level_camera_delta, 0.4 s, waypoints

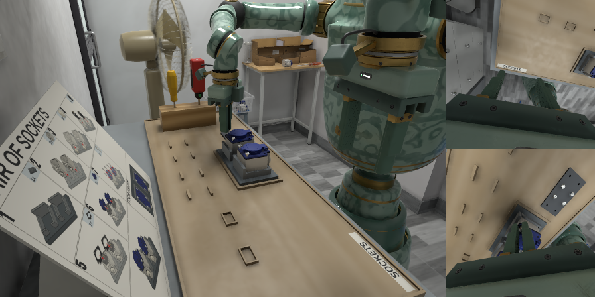R 2 298 734, 0 100 0, 44 0 90, 8. L 191 185 357, 0 100 1, -31 -1 95, 62. Base. Camera 1236, -1 44 90, 100 2 0

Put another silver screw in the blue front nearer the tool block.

R498503501500501500492 L500499500 B500500500
